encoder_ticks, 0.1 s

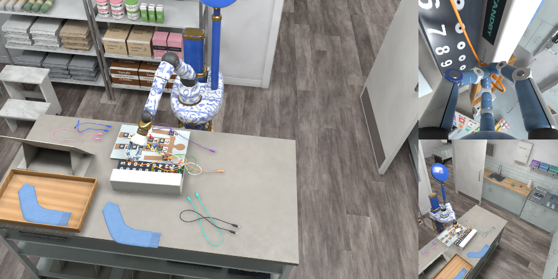R joints 19 30 -2 104 14 0 -12, 657 -226 139, 67 -26 -69, 64 -28 72, 1, tips 0 -5 142, 10 1 144, -10 1 144. Torso joints 528. Base. Camera 1857 306 1796, -64 -6 -76, -11 99 1
2266,2388,2029,3234,2208,2047,1917,1,0,-5,142,10,1,144,-10,1,144,528,0,0,2048

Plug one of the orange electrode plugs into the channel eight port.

2293,2425,2060,3246,2201,1994,1917,17,0,9,132,-18,-10,123,18,-10,123,528,0,0,2048
